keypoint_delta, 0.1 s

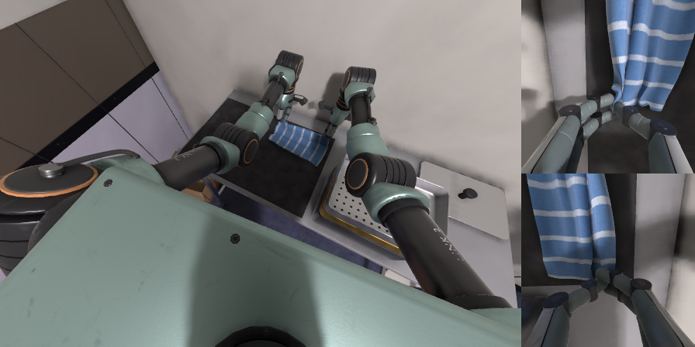R 277 564 465, -3 100 -2, 47 3 88, 0, tips 0 -9 141, 12 -9 142, -12 0 143. L 97 563 560, 4 100 7, -47 8 -88, 0, tips 0 15 144, 12 0 146, -12 3 145. Base. Camera 1426, 0 89 45, 100 0 0

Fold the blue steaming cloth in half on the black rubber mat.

R500494500500501500500501500t500516492i500489493m500486493 L500494500497501495501500503t500476488i500519489m500517490 B500500500
